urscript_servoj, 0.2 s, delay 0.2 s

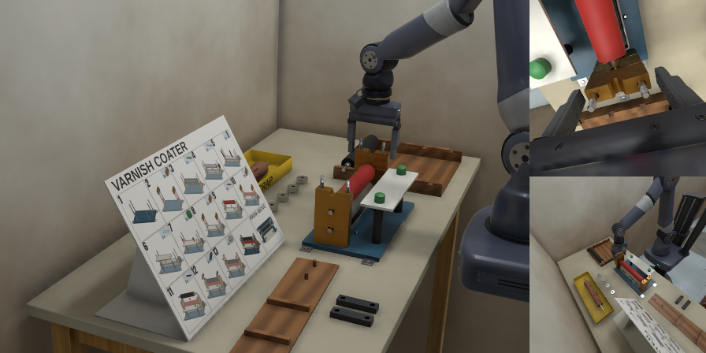R joints 18 25 99 0 55 72, 431 -123 133, 1 0 -100, 100 -1 1, 92. Torso joints 475. Base. Camera 14 1480 705, 37 -85 -37, -92 -40 2
servoj([0.3218, 0.4392, 1.7280, 0.0001, 0.9667, 1.2616])
rq_move(43)
set_torso([0.475])
set_base([0.000, 0.000, 0.0000])

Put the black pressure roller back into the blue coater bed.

servoj([0.3414, 0.3725, 1.6362, 0.0000, 1.1249, 1.2420])
rq_move(117)
set_base([0.000, 0.000, -0.0002])
